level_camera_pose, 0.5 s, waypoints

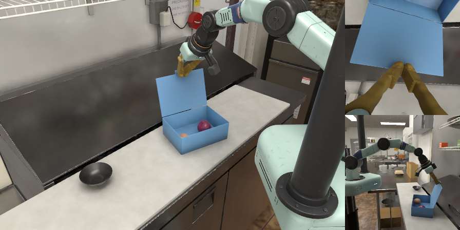R 33 354 837, -34 83 45, -87 -9 -49, 0. Camera 1476, 0 53 85, 100 0 0
R508589459466583545413491451000

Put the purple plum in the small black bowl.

R507590462466582546413491451001
